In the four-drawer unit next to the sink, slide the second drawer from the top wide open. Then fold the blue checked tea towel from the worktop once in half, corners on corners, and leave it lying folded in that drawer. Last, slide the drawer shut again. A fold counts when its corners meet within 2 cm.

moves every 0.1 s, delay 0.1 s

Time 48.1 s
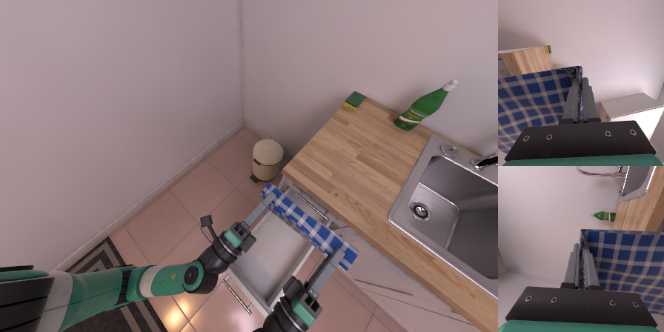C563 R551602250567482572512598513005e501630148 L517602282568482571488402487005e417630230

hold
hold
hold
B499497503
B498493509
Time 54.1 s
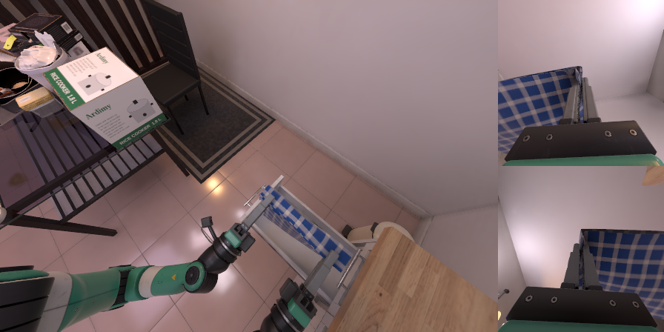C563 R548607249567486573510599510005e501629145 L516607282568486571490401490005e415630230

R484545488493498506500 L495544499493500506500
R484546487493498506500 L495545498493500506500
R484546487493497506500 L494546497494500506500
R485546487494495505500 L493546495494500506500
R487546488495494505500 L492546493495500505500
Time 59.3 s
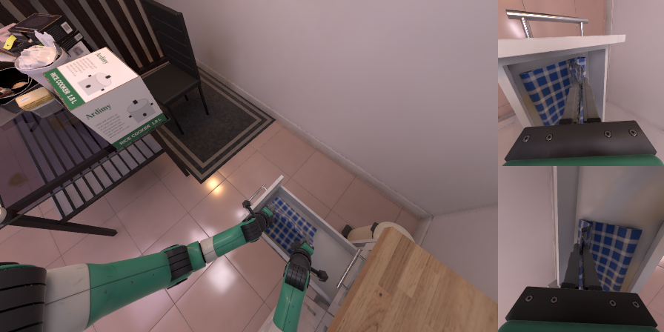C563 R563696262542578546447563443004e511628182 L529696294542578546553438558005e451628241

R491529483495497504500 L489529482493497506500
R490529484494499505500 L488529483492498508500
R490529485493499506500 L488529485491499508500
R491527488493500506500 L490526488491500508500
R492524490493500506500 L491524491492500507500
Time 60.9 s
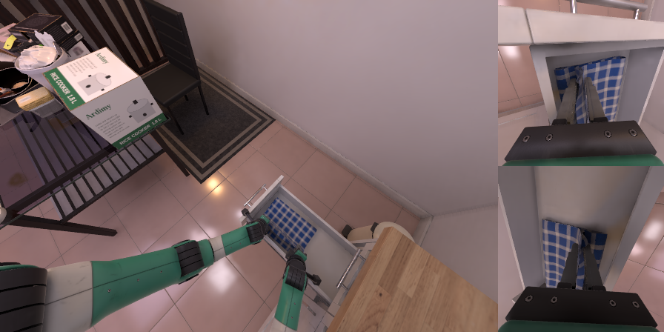C563 R557714253531588536443548433018e514627185 L522714285527591532559458569024e459625244

L501500500
R500499500 L501499500500500499500
R500492501502500498500 L502493501502500497500
R501484502505500495500 L502484502506500494500
R502473503507500493500 L502473503509500492500
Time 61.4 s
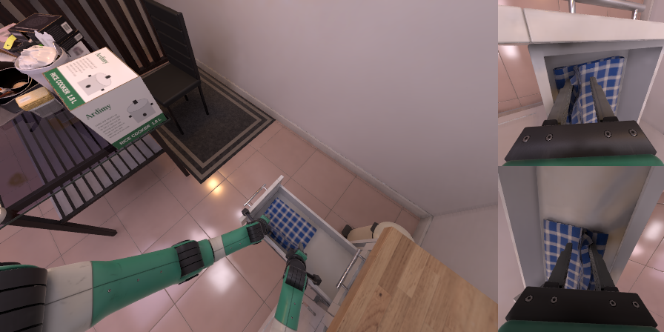C563 R557713254532587537443549434033e514627185 L522713285528590533559457569034e458625244

R504466505509500492503 L504465505512500490503
R507462507510500492500 L506461508512500489500
R508463509509500492500 L508463509512500490500
R506473507507500494500 L506473507509500493500
hold
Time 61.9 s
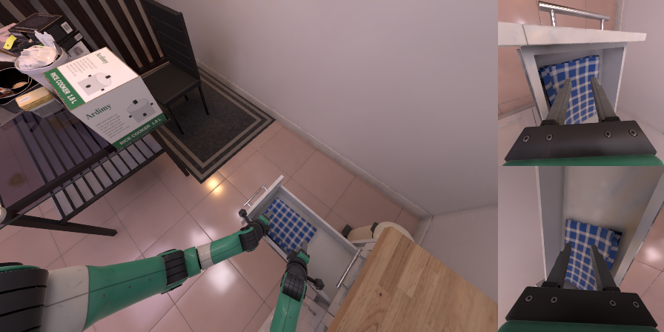C563 R559699256540579547449562440036e509630176 L524700287539580545552440561037e448629238

R502494502
hold
hold
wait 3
R498505497498501502470 L498505498498501501470
R495511493496502504500 L495510495496502503500
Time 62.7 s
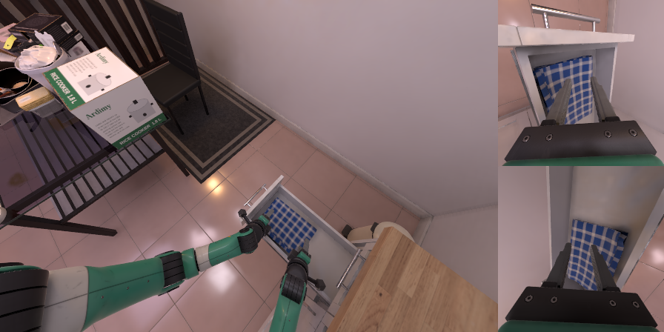C563 R560697257542577548450564442036e508630175 L525697288541578548551437559037e446629237

R492518487494503506500 L490517492493503506500
R490523483492503508500 L487522490491503508500
R489527482491504509500 L485526488489504509500
R490529483490504509500 L486528488489504509500
R492530487490503509500 L489529491489503510500
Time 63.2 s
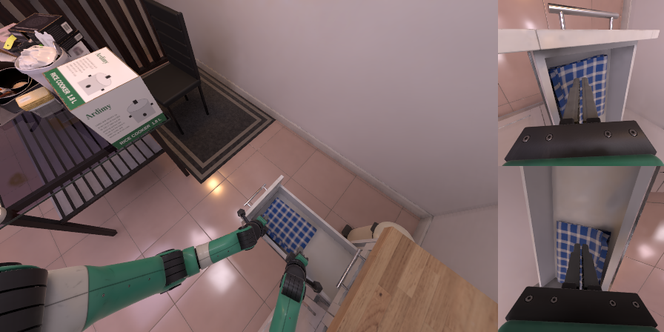C563 R557705251537584539442554439003e509630176 L521705284535586538558448563004e447629239

R495529491490501509500 L493529495489501510500
R498527495491500509500 L497527497490500509500
R500522498492500508500 L499522499492500507500
R499518499493500506500 L499518499494500506500
R499514499495500505500 L499513499495500505500
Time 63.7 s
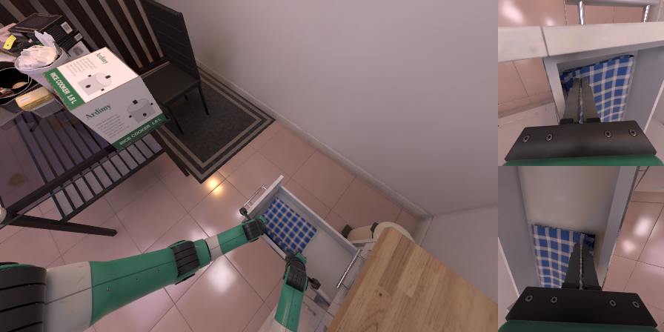C563 R555716248527592528436539434003e513628184 L518716283525593526565464567004e456626244

L500508500497500503500
L500504500
hold
hold
hold
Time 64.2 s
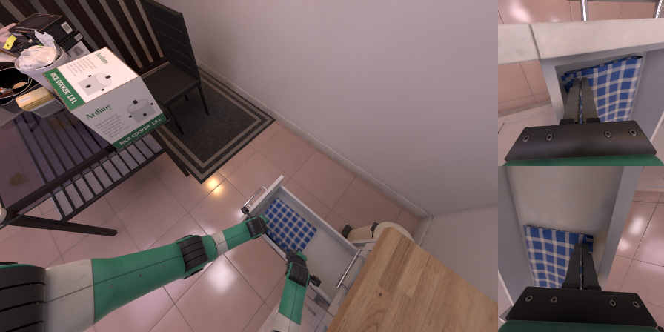C563 R555718248524594525435534433003e516625189 L519718283522595522566469568004e461623247

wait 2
R499493499502500497500 L499493499503500497500
R499483499506500494505 L499483499507500494500
R501468501511500489500 L499469499511500489500
R503454505514500485510 L499458501515500486500
R510442515517500483500 L501452504516500484500
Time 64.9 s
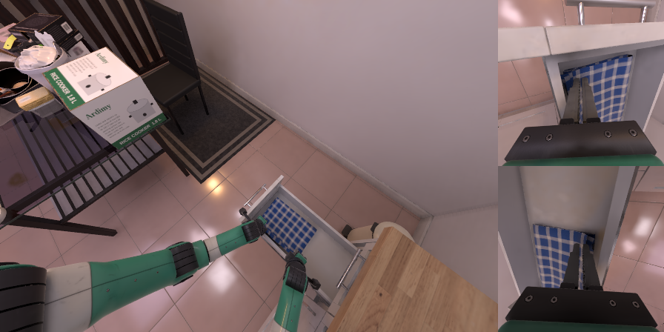C563 R555712248530590531437543435012e513628183 L518712282528591529564460566004e455626243

R515436523518501482509 L503451507517500484500
R519433530519500482500 L505451508517500484500
R521431533519500482510 L506451509517500484500
R522430534519500482500 L506451509517500484500
R522429533519500482508 L505452509516500484500
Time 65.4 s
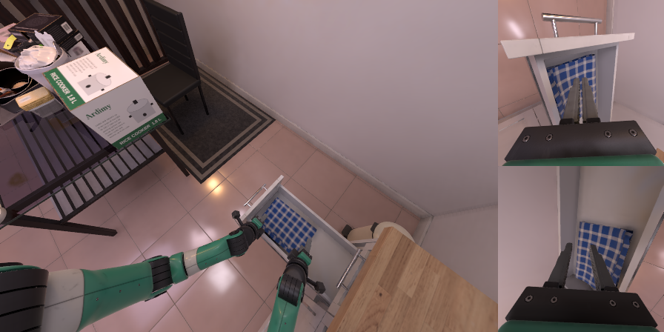C563 R561688258549571550451570449034e507631173 L520694285546575548552434554004e438631235

R523429532518500482500 L502456509514500484500
R525429529517500483504 L497462510511500484500
R528429524515500485500 L488475511505499484500
R531430520514500487504 L480486513499498484500
R534430516512500488500 L474495514494498484500
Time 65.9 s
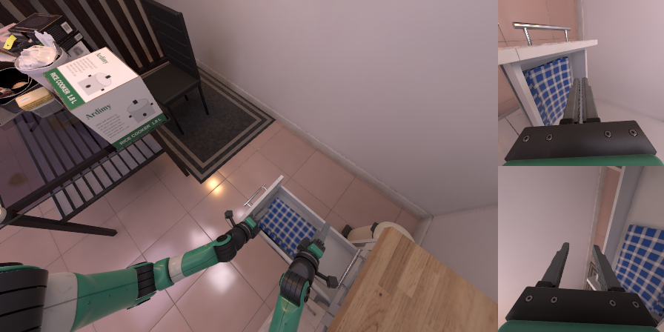C563 R571660270562545564469589467049e507630174 L519679289559556557536417543004e428631231

R534431515512500489505 L471499514492498484500
R533433513511501490500 L471500514492498484500
R532436513510501490503 L471501514492498485500
R531436514510500490500 L473501514493498487500
R531434516510500490500 L474500513494499489500
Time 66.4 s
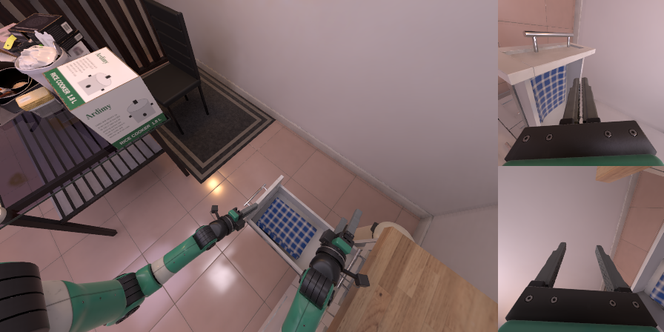C563 R584633275568526569482597481058e512629180 L508679294569549553518417553004e421630224

R531432517510500490500 L477500511495500492500
R531431519510500491505 L480500510496501494500
R530431520510500491500 L483500508496501496500
R530431520510500491500 L483501508496502497500
R527437518509500491500 L485501506497502497500
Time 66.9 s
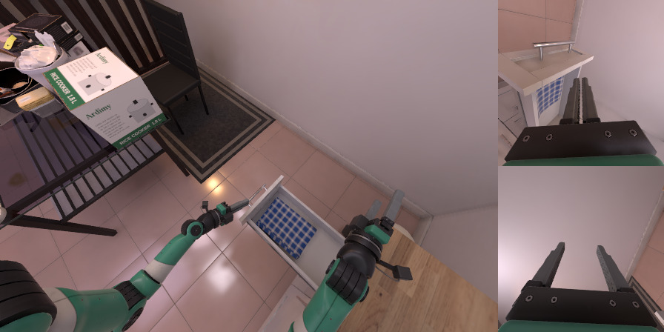C563 R596606283569508572495600495063e520624190 L499679298574546549510420559004e422630219

R524445515508500493500 L486501506497502498500
R516461511505500495500 L491501504
R509478506503500497500
hold
hold
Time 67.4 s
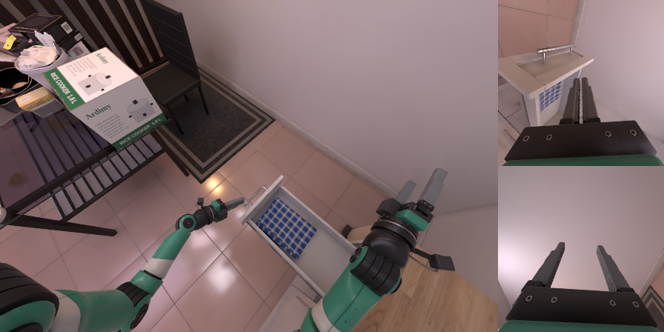C563 R604588288570496572503600503063e528617199 L495680300576545546509422561004e425630219

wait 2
R500501500 L500501500
R500506500e500506500 L499506500e500506499
R500515500e500514501 L500514500e500514499
R500525500e499523500 L500524500e500523500
R500532500e499528499 L500532500e501527501
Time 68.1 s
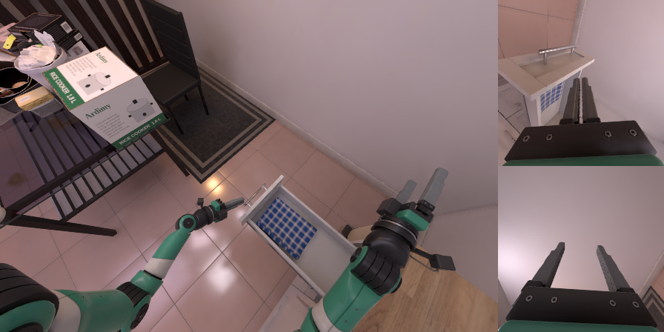C563 R604588288570495572503600503063e528617199 L494680300576546546509422562004e425630219

R500533500e499529499 L500533500e501528501
R500532500e499529499 L500532500e501528501
R500529500e500528500 L500529500e500528500
R500527500e500528501 L500527500e500528499
R500521500e501527502 L500522500e499528497
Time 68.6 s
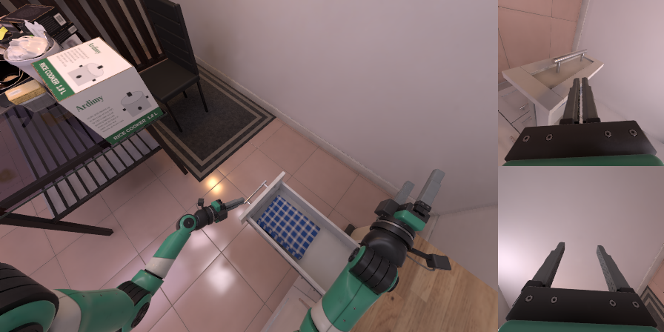C563 R604590288570496572503600503063e528618198 L495681300576546546509422562004e425630220

R500513500 Le499520497
hold
L500501500500500499500
hold
hold
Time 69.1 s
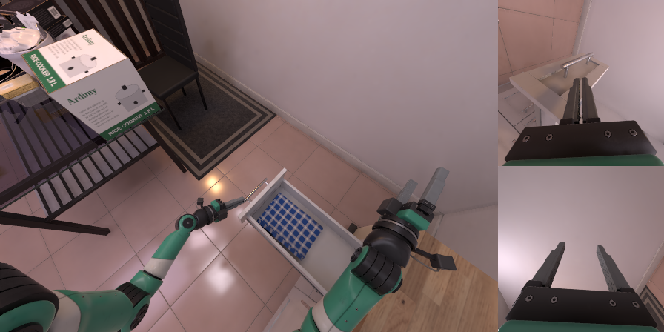C563 R604588288570495572503600503063e528617199 L495679300576545546509422562004e425630219

hold
hold
L502500498500500501500
R500500500 L504500496500501502500
L507501493
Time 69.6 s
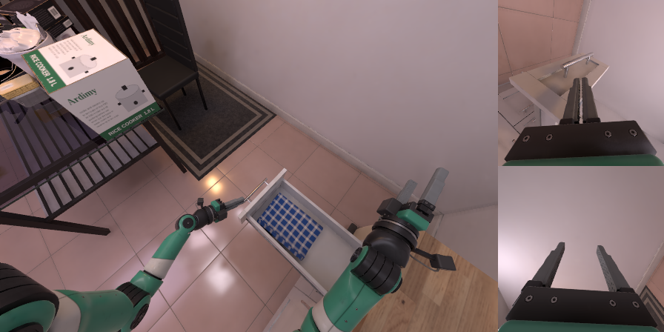C563 R604588288570495572503600503063e528617199 L495680300576545546509422562004e425630219

L509501491500502503500
L510501490499502503500
L511500488499503503500
L515500484500505503500
L522500476502507503500
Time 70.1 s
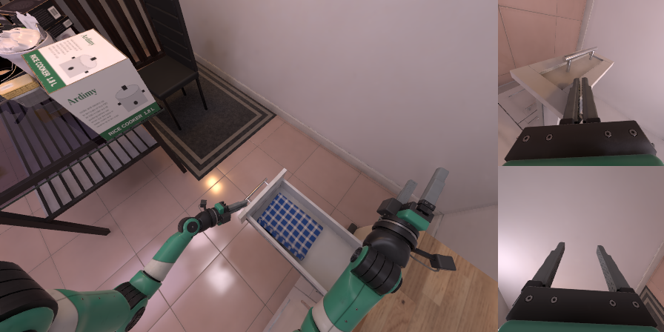C563 R604588288570495572503600503063e528617199 L498680296576549544514423562004e423630219

L533500464504511503500
L544500452505515504500
L550500444505518504500
L551500441505519504500
L551500440505519504500
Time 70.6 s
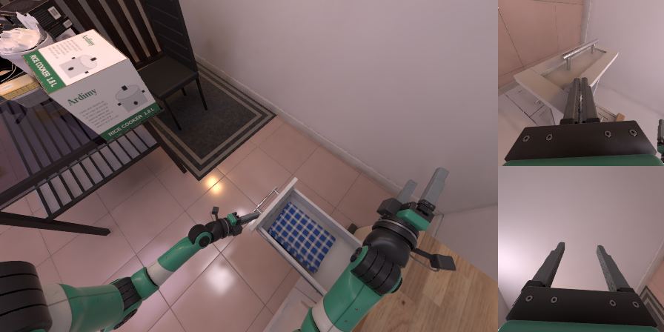C563 R604588288570495572503600503063e528617199 L512680282579550535527420553003e420630221

L551500440505519505500
L552500439505519505500
L552500440506518505500
L552500441506518504500
L551500442506517504500
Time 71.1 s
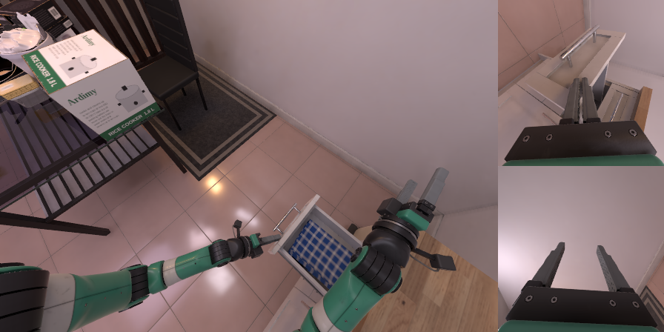C563 R604588288570495572503600503063e528617199 L533680260582554520544419538004e424631229

L551500442507517504500
L550500442507517504500
L550500442507517504500
L550499443507518504500
L549499444507517504500
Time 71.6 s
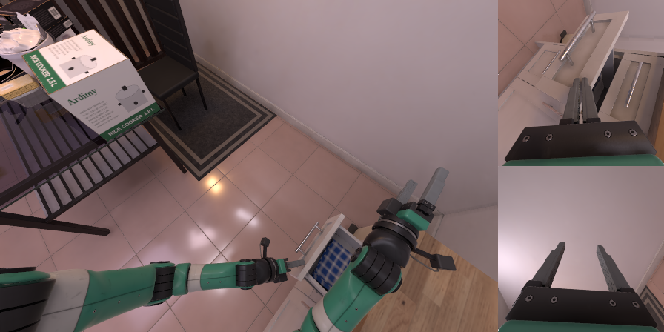C563 R604588288570495572503600503063e528617199 L553680238582557507555419519004e441631232

L547499446507517504500
L542499452506514503500
L535500460505512503500
L526500469503509502500
L520500477502507502500
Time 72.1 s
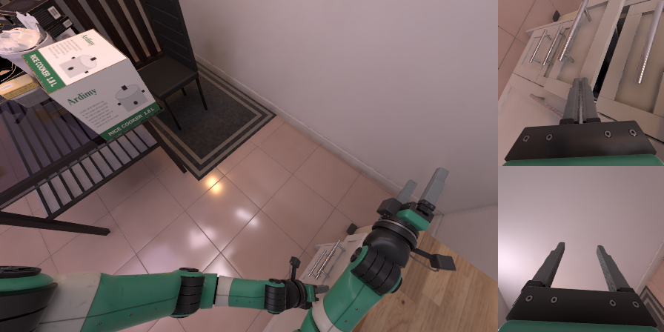C563 R604588288570495572503600503063e528617199 L570680219579561496561421500004e461625228

L515500482502506501500
L512499486
L508499490501503500500
hold
L501500498
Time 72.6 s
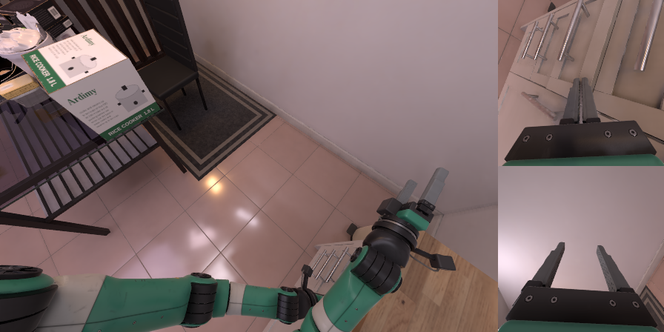C563 R604588288570495572503600503063e528617199 L575680213578562492562422494004e470620226

hold
hold
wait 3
L502500499
L504500497
L505500495
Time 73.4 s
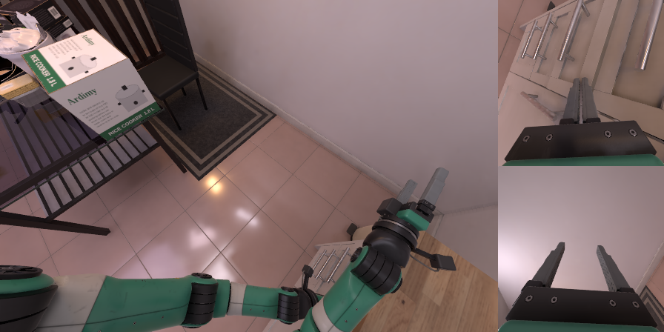C563 R604588288570495572503600503063e528617199 L575680213578562492562422494004e471619226

L506500494
L506500494
L506500494
L506499495
L507500493
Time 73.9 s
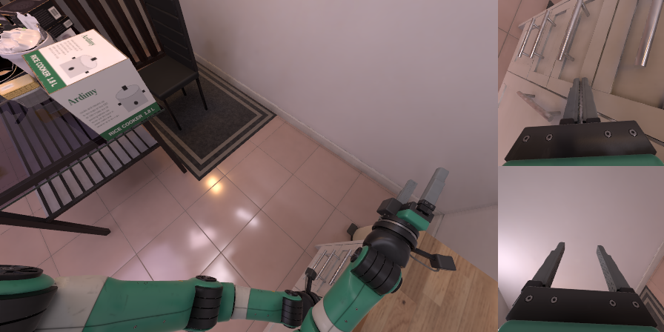C563 R604588288570495572503600503063e529617199 L577680211578562492562422494004e474617224

L502499499
L502500499
hold
hold
hold
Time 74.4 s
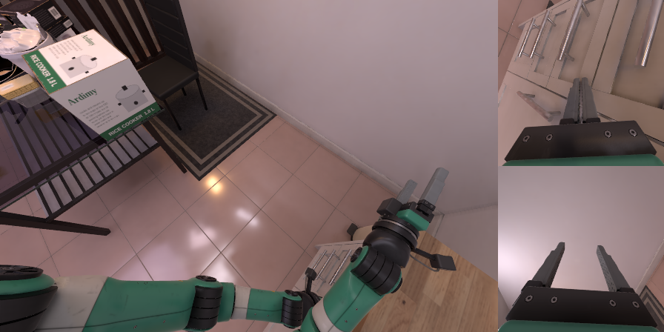C563 R604588288570496572503600503063e529617199 L577680211578562492562422494004e474617224

hold
L492495504500500500512
L480490510500500500536
L464484517
L453481522500501500540
L455481521500501500537
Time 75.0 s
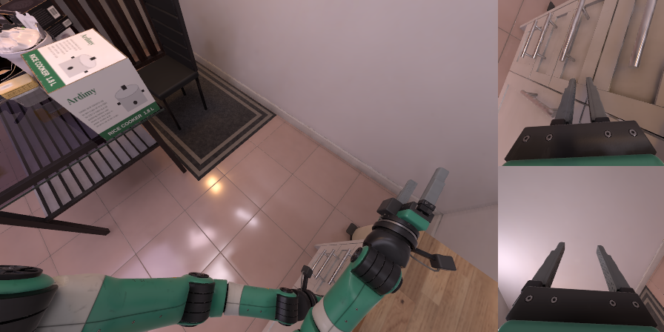C563 R604588288570495572503600503063e528617199 L573677213578562492562422494027e466622226

L463482517
L476488510
hold
hold
hold
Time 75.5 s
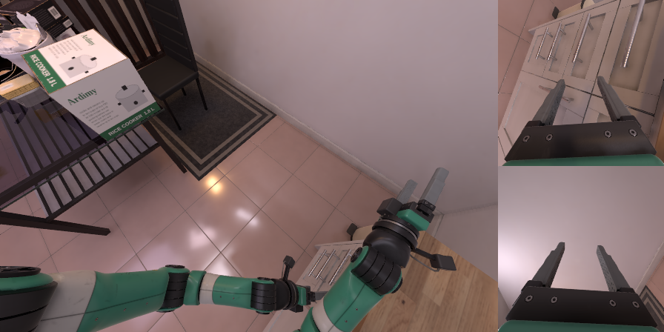C563 R604588288570495572503600503063e529617199 L559671219578562491562422493064e451628230

hold
hold
hold
hold
hold
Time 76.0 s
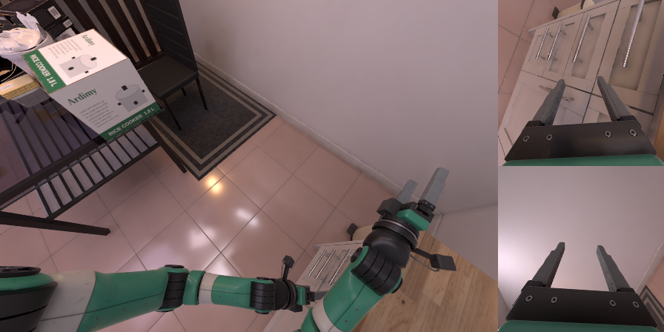C563 R604588288570495572503600503063e528617199 L559671220578562491562422493064e450629230

hold
hold
hold
hold
hold
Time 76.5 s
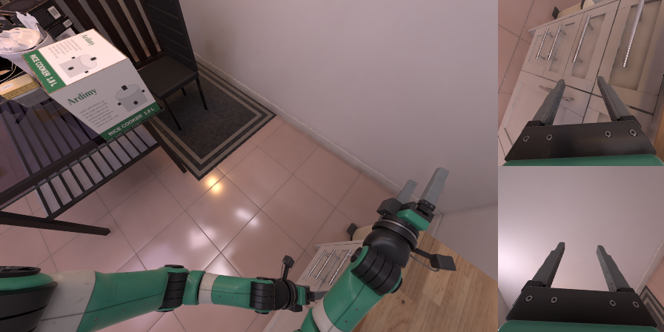C563 R604588288570495572503600503063e528617199 L559671220578562491562422493064e450629230

done
